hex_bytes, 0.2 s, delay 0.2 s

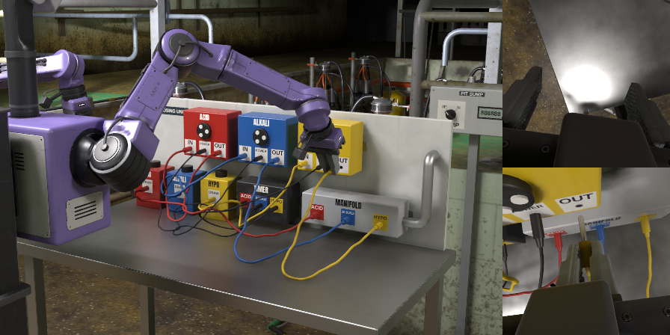R 203 392 1759, 30 82 49, 85 0 -52, 13. L -465 358 1951, 15 99 9, 56 0 -83, 94. Base. Camera 610, 0 22 98, 100 0 0

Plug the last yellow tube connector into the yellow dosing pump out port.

846804840800800800FF3800800800800800800014800800800
